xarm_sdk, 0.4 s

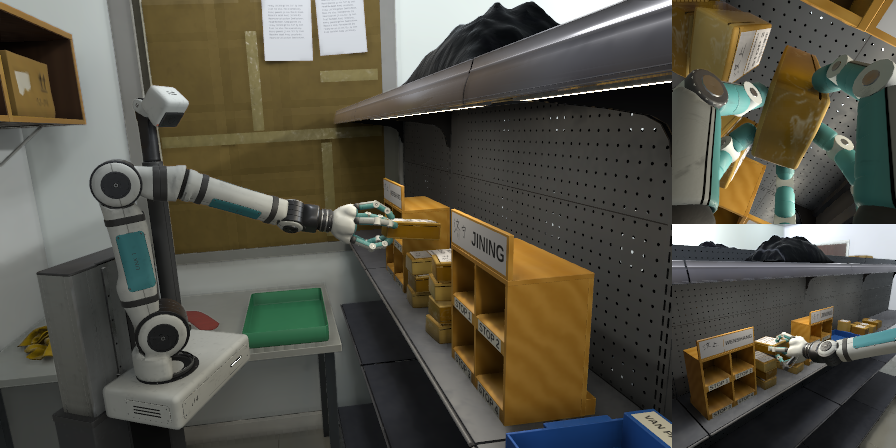R 546 316 216, 90 39 -21, 37 -41 84, 55, tips 0 -32 146, 45 -14 146, 18 24 146, -25 37 146, -31 -10 146. Base. Camera 786 -820 479, -31 93 -21, 95 31 -6
arm.set_servo_cartesian([546.5, 316.0, 216.3, 103.9, -30.4, 106.2])
arm.set_gripper_position(297)
arm.move_thumb(0.0, -32.2, 145.7)
arm.move_index(44.8, -14.0, 146.0)
arm.move_middle(18.0, 24.5, 145.9)
arm.move_ring(-25.2, 36.5, 146.0)
arm.move_little(-30.7, -9.6, 146.0)
base.move(0.0, 0.0, 0.0)

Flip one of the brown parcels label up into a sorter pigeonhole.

arm.set_servo_cartesian([547.1, 316.7, 218.8, 104.4, -34.9, 105.0])
arm.set_gripper_position(218)
arm.move_thumb(0.0, -21.0, 141.5)
arm.move_index(26.8, -6.5, 140.2)
arm.move_middle(8.1, 12.2, 138.8)
arm.move_ring(-12.2, 20.3, 139.2)
arm.move_little(-16.7, -2.7, 140.0)
base.move(0.1, 0.1, 0.0)
